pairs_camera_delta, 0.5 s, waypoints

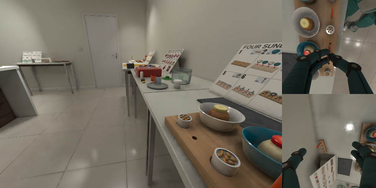R 529 -77 -144, 23 85 48, -96 29 -6, 112, tips 0 -65 145, 12 64 147, -12 63 147. L 162 20 81, 2 93 37, -98 10 -19, 0, tips 0 6 145, 12 -8 146, -12 -5 146. Base. Head 19 22. Camera 222, 0 -93 -37

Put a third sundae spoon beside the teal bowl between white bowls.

R: position x=+0 y=+0 z=+0 grip=+1 thumb thumb_x=+0 thumb_y=+0 thumb_z=+0 index index_x=+0 index_y=+0 index_z=+0 middle middle_x=+0 middle_y=+0 middle_z=+0 | L: position x=-5 y=+17 z=+11 rotation rx=+0.3 ry=-0.1 rz=-0.9 grip=+1 thumb thumb_x=+0 thumb_y=-16 thumb_z=-8 index index_x=+0 index_y=+12 index_z=-6 middle middle_x=+0 middle_y=+17 middle_z=-9 | base forward=+0 left=+0 turn_left=+0.0 | head pan=-0.1 tilt=+0.0
